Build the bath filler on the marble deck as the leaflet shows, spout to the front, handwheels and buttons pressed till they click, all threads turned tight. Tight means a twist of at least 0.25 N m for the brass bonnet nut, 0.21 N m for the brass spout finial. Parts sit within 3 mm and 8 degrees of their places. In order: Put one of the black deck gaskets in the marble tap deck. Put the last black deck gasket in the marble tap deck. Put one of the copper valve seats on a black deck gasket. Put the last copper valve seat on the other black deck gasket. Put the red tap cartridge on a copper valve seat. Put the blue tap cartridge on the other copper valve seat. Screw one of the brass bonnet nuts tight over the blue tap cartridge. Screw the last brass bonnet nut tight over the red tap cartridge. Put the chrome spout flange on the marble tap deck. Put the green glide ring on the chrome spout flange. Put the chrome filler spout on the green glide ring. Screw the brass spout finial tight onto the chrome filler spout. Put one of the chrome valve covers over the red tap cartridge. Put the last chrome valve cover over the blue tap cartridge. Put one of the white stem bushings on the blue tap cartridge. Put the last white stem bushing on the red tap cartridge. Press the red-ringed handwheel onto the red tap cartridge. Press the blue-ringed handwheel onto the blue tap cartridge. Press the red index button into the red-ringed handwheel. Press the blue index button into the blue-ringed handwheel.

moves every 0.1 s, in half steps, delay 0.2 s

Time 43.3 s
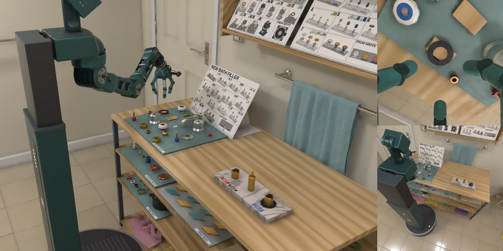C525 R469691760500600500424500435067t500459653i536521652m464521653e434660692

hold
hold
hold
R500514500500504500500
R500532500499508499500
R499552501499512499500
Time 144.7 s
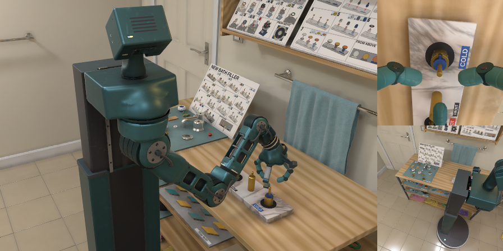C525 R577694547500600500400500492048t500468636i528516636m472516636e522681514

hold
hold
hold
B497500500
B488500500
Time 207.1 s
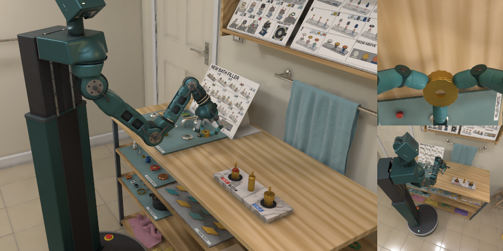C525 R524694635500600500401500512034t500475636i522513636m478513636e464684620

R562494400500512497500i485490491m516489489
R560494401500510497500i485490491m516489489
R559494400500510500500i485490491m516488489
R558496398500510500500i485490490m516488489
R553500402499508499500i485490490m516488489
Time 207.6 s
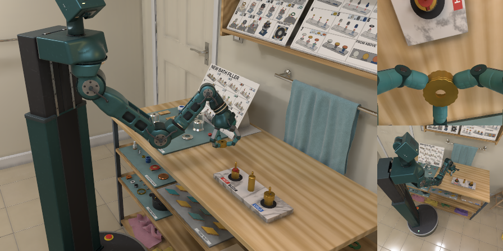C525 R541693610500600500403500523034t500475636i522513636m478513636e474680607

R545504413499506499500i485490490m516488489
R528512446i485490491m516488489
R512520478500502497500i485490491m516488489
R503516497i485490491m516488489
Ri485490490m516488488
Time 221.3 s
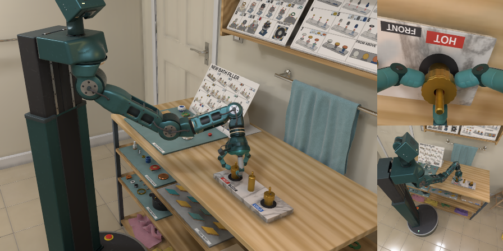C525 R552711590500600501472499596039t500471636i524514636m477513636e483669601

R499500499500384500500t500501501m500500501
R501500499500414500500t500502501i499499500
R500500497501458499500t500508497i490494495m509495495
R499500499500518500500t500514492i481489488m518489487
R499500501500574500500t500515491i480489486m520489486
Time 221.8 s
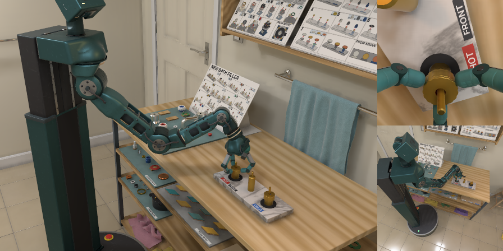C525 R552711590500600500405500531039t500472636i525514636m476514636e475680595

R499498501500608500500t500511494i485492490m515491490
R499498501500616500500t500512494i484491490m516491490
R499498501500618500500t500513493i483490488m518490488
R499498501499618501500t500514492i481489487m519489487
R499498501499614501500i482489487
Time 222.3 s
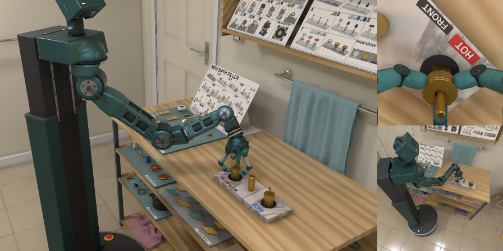C525 R552711589500600501438500579034t500474635i522513635m478512635e479675599

R500498500499604501500t500513493i483490488m517490488
R500498503500588500500t500512493i484490489m516490489
R499498501500554500500
Rt500511494i485491490m515491490
hold
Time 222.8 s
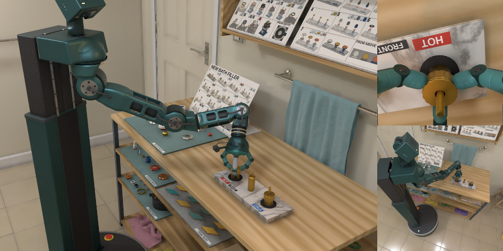C525 R552711589500600500527500596034t500474636i522513635m479512635e491656601

Ri486492491m514491491
Rt500508496i490494494m510494494
Rt500502499i497498499m503498499
R499498501500492500500t500499500i501500500m499500500
R499500501500458500500t500498500
R499500501500426500500t500498500i502501500m499501500
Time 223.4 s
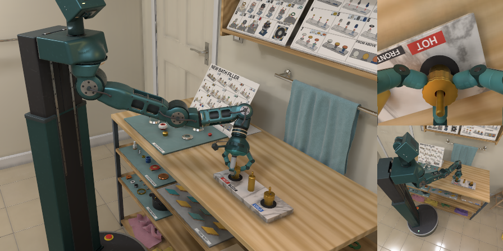C525 R552711589500600500536500593034t500474636i522513635m478512636e492653601

R499500501500404500500
R500500500500392500500
R499502499500384500500
R499500499500384500500t500500499
R499500499500384500500
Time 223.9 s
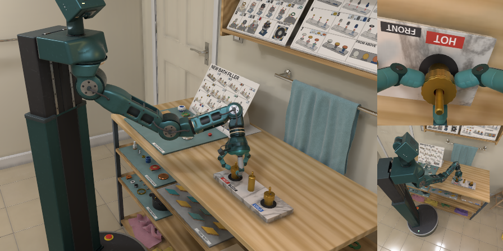C525 R552711590500600501472499596039t500471636i524514636m477513636e483669601

R499500499500384500500t500502500
R500500497500414497500i499499500
R500500497500458497500t500508498i490494495m510494495
R499500499500518500500t500514493i482489488m518490488
R500500500501574501500t500515492i480489487m520489486
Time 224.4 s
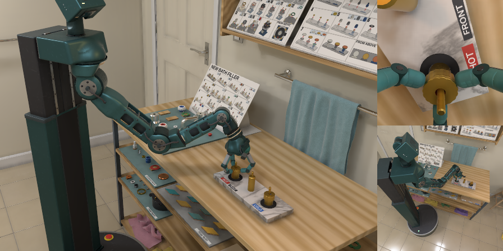C525 R552711590500600500405500531039t500472636i525514636m477513636e475680595

R500500500500606500500
R500500500500616500500t500514492
R499500501499618501500t500515491i480488486m520488485
R499500501499618501500i481489487m519489486
R499500501499612501500t500513492i482490488m518489487
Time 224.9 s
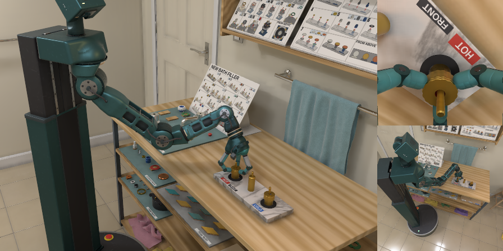C525 R552711590500600501439500579034t500474635i522513635m479512635e479675599

R499498501500602500500t500513493i483490489m517490488
R499498501500588500500t500509495i488493493m512493492
R499500501501552501500t500503498i496498498m504498498
R499500501501512501500t500499500i500500501m499500500
R500500503500462500500t500498500i501501500
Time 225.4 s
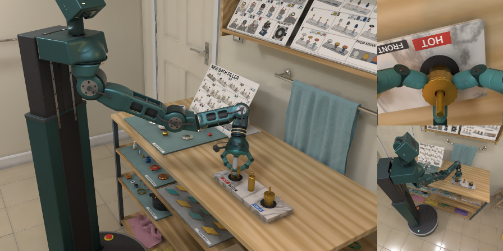C525 R552711589500600500528500596034t500474636i522513635m479512635e491656601

R500500503500424500500t500498500i502501500m499501500
R499500501500402500500
R499500499501392499500
R499502499501384499500
R500500497500382500500
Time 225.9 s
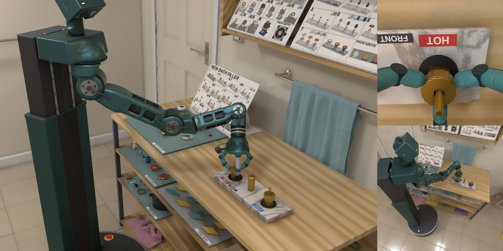C525 R552711590499600500492500600039t500471636i524514636m477513636e486665601

R500500497499384499500
R499500499499386499500t500502501i500500501m500500501
R499500499501414499500i500500501
R501500499501458499500t500509497i491495495m509495495
R501500499500518500500t500515492i482489488m518490488
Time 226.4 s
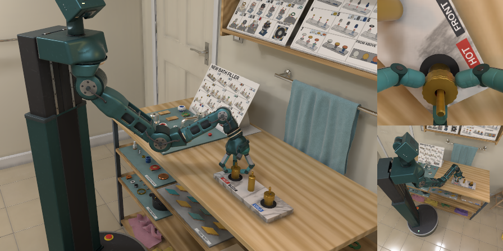C525 R552711590500600500410500544039t500471636i525514636m477513636e475679596

R499500501500574500500t500515491i480489486m520489486
R499498501500606500500i482490488
R499498501500616500500t500514491i481489487
R499498501499618501500t500515490i480489486m520488485
R499498501499620501500t500514491i481489487m519489486
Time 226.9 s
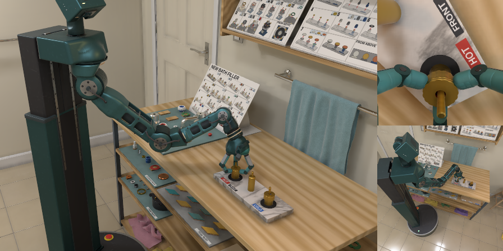C525 R552711589500600500424500564034t500475636i523513635m479512635e477678598

R499498501499614501500t500513492i482490488m518490487
R500498503499604501500i483490489m517490488
R500498503499588501500t500509495i488493493m512493492
R498498504500554500500t500503498i496498498m504498498
R498498504500512500500t500499500i500500501m500500501
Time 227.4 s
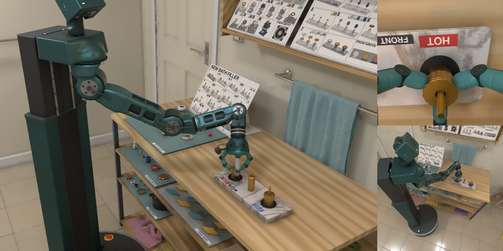C525 R552711589500600500513500599034t500475636i523513635m479512635e489660601

R500498503501464501500t500499500i501501500m499501500
R499498501501426501500t500498500i502501500m498501500
R499500501500404500500
R499500501499392499500t500500499
R499502499500386500500i499500500
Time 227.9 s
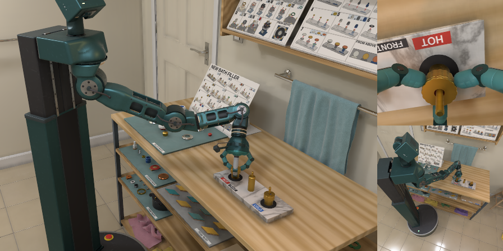C525 R552711590500600501510499600038t500472636i524514636m477513636e488661601

R497502497500382500500
R497500497500384500500
R499500499499384499500t500501501i501500501m500500501
R500500497499412499500
Rt500508497i491495495m510494495
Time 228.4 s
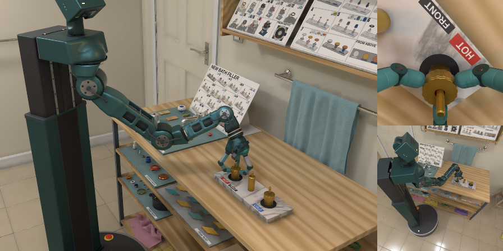C525 R552711590499600500421499562039t500471636i524514636m476514636e477678598

R500500500501518499500t500515492i481489488m519489487
R499500501501574501500t500516491i480488486m520488485
R499498501501606501500t500511494i485491491m515491490
R499498501500616500500t500513493i483490489m517490488
R499498501499618499500t500514492i481489487m519489486
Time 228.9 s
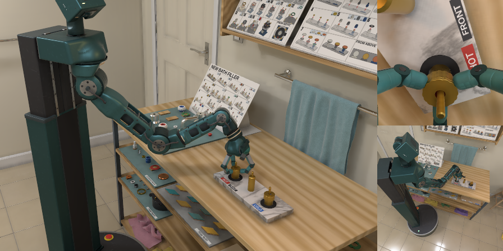C525 R552711589500600500412500548034t500475635i522513635m478512635e475679596

R499498501499620501500t500515491i480489486m520488485
R499498501499614501500i481489487m519489486
R499498501499604501500t500513492i482490488m518489487
R500498503499588501500t500513493i483490489m518490488
R500498503500554500500t500512493
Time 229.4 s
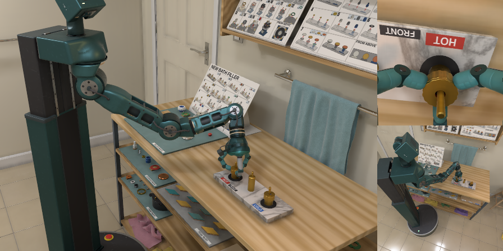C525 R552711589500600500495500600034t500475635i522513635m478512635e486665601

R500498503500520500500i484491490m517490489
Rm516491489
Rt500511494i485491491
Rt500508496i489494494m511493493
Rt500502499i496498499m504498499
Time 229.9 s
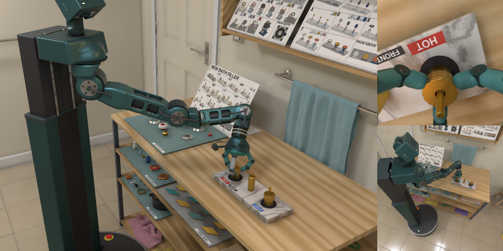C525 R552711589500600500536500593034t500475636i522513635m478512635e492652601

R500498503500490500500t500499500i501500500m499500500
R500498503500458500500t500499500
R499500501500426500500t500498499i502501499m499501499
R497502500500404500500
R499500499500392500500t500500499i501501500m499501500
R499500499500386500500
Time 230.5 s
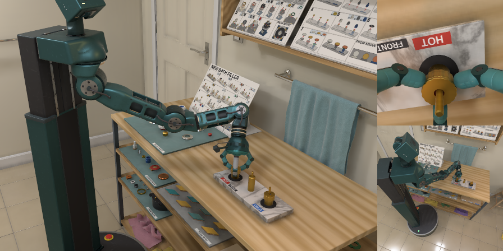C525 R552711590500600500510500600038t500472636i523514635m477513636e488661601

R499500499500384500500i499500500
R499500499500384500500
R499500499499384499500t500501501i501501502m500500501
R500500497499412499500i497498502m503498501
Rt500504499i495497499m505497498
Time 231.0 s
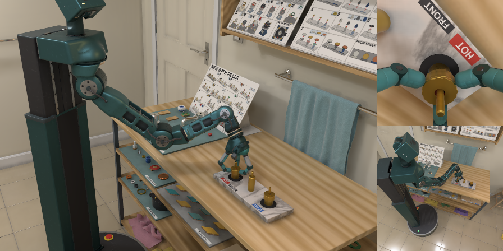C525 R552711590499600500421499562039t500471635i524514635m476514636e477678598

R500500500501518499500t500512494i485492491m515492491
R500500500503572500500t500518490i479488483m522487483
R500500500501606501500t500513493i484491488m517490488
R499498501499618501500i484491489
R499498501499618501500t500514493i482490488m519489487
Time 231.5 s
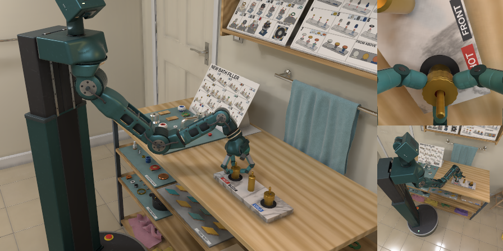C525 R552711589500600501412500547034t500474635i522513635m478512636e475679596

R499498501499618501500t500515492i481489487m520489486
R499498501499614501500t500514492i482490487m519489486
R499498501499604501500i483490488m518490487
R500498503500588500500t500509495i488493492m513493492
R499498501500552500500t500503499i496498498m504498498
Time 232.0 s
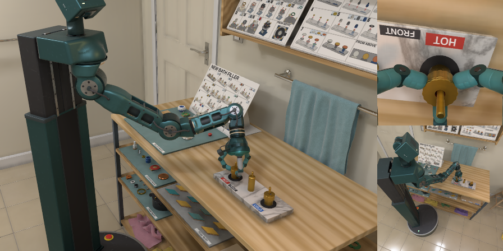C525 R552711589500600500496500600034t500474635i522513635m478512636e486665601

R500498503501510501500t500499500i500500501m500500501
R500500503501462501500t500498500i501501500m499501500
R499500501500426500500t500498500i502501500m499501500
R499500501500402500500
R500500500500390500500t500500499
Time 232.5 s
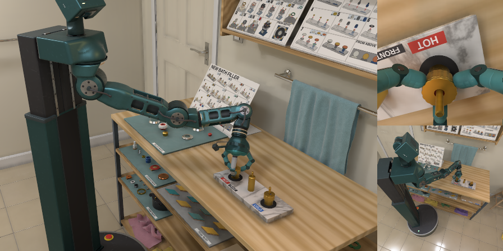C525 R552711590500600500526500597037t500472636i523513636m477513637e491656601

R499502499500384500500
R497502497500384500500
R500500497501384499500
R500500497501384499500t500501500
R500500497500414497500t500501501
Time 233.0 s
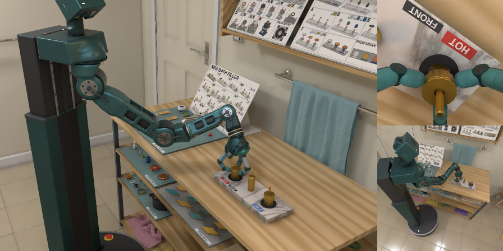C525 R552711590499600500436499576039t500471635i524514636m477514636e479675599

R500500500499458499500t500508498i490494495m510494495
R500500500500518500500t500514493i481489488m519489487
R499500501501574501500t500515492i480489487m520488486
R500498500500606500500t500511494i485491491m515491490
R500498500500616500500t500513493i483490489m517490488
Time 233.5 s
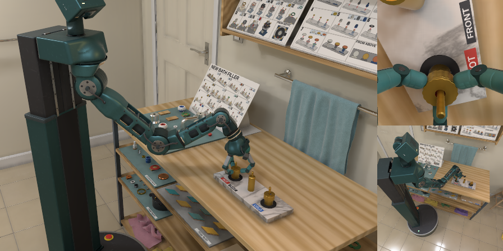C525 R552711590500600500406500533034t500474635i522513635m478512635e475680595

R499498501500618500500t500514492i482490487m519489486
R499498501499620501500i481489486
R499498501499614501500i482490488m518489487
R499498501499602501500t500513493i483490489m518490488
R499498501500586500500t500509495i488493493m513493492
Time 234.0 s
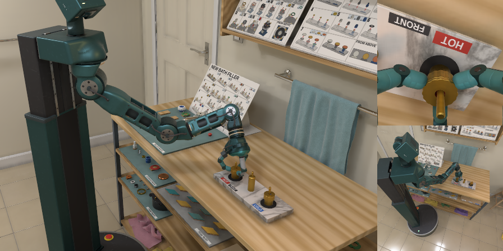C525 R552711589500600501476499597034t500474635i522513635m479512635e483669601

R499498501500552500500t500503498i496498498m504498498
R500498503501512501500t500499500i501500500m499500500
R500498503501462501500t500498500
R499498501500426500500t500498500i502501500m499501500
R499500501500402500500
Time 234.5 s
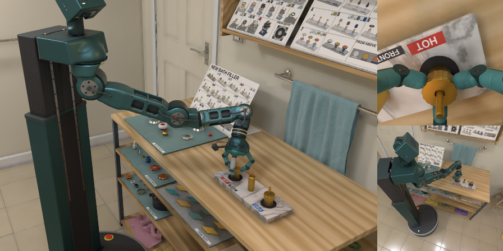C525 R552711590500600500534500594036t500473636i522513635m478513636e492653601

R499500499500392500500
R499502499500386500500
R499502499500384500500
R499500499500382500500
R500500497501382499500t500502500i501500501
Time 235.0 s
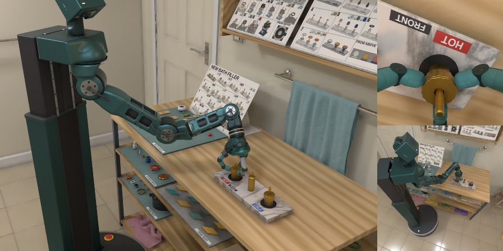C525 R552711590499600500453499588039t500471636i524514635m477513636e481673600

R500500497500412497500
Rt500509497i490494495m510494495
R500500500500520500500t500515493i481489488m518489488
R499500501501574501500t500516491i480489486m520489486
R499500501500606500500t500512494i485492491m515491490
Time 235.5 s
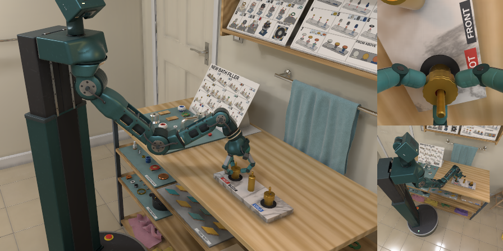C525 R552711590500600500404500527037t500473636i524514636m478513636e474680595

R499500501500616500500t500513492i484491489m517490488
R499498501500618500500t500514492i482490488m518489487
R499500501499618501500t500515491i481489487m520489486
R499498501499614501500i482490488m519489487
R499498501499606501500t500514492m518490487
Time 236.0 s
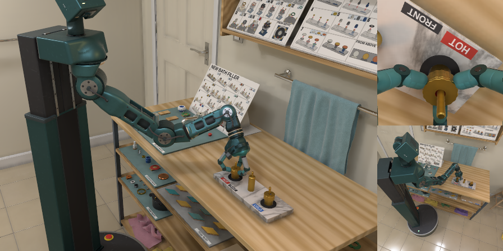C525 R552711589500600501456499590034t500474635i522513635m479512635e481673600

R500498503499588501500t500513492i484490489m517490488
R499498501500554500500t500513493i484491490m516490489
R499498501500522500500t500512493i485491490
Ri485491491m515491490
Ri486492491
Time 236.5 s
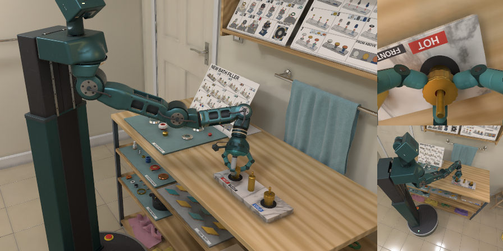C525 R552711589500600500534500594034t500474636i522513635m479512635e492653601

Rt500508495i490494494m511493493
Rt500502499i497498499m504498499
R499498501500492500500t500499500i501500500m499500500
R499498501501460501500t500499500
R499500501501426501500t500498500i502501500m498501500
R499500501500404500500
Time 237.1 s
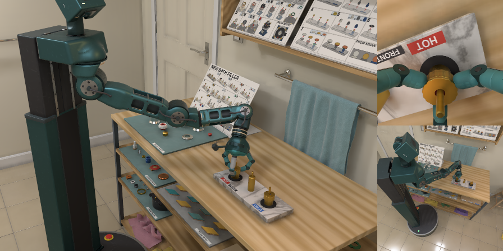C525 R552711589500600500534500594036t500473636i523513636m478513636e492653601

R499500499499392499500
R499502499499384499500i500500499
R499502499500382500500t500500499
R499500499500384500500
R499498499500386500500
